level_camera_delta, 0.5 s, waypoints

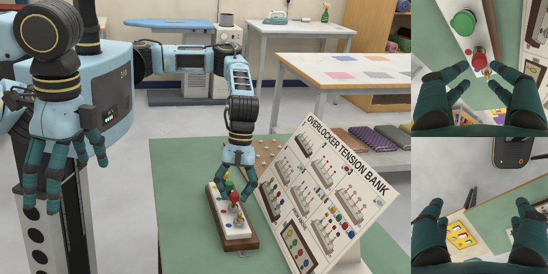R -191 312 481, 0 100 0, 28 0 96, 112, tips 19 -66 131, 19 66 131, -19 66 131, -19 -66 131. L 102 549 805, -3 97 -24, 99 0 -14, 32, tips 19 24 131, 19 -25 131, -19 -24 131, -19 23 131. Base. Camera 660, 2 44 90, 100 -5 0

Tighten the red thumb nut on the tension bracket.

R500500500500500500500 L517508509499354499491t499496500i500503500m500504500r500498500 B500500500
